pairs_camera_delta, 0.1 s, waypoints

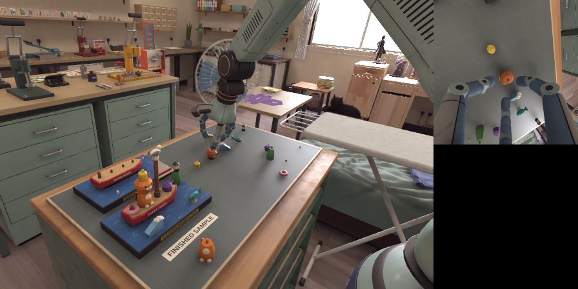R -9 -18 805, -23 74 63, 2 -65 76, 43, tips 0 -30 147, 25 15 147, -26 15 147. Base. Camera 433, 6 -90 -44

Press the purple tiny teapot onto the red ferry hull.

position x=+52 y=-4 z=+29 rotation rx=-2.2 ry=+9.6 rz=+5.2 grip=+1 thumb thumb_x=+0 thumb_y=+0 thumb_z=+0 index index_x=+0 index_y=+1 index_z=+0 middle middle_x=+0 middle_y=+0 middle_z=+0 | base forward=+0 left=-1 turn_left=+0.0
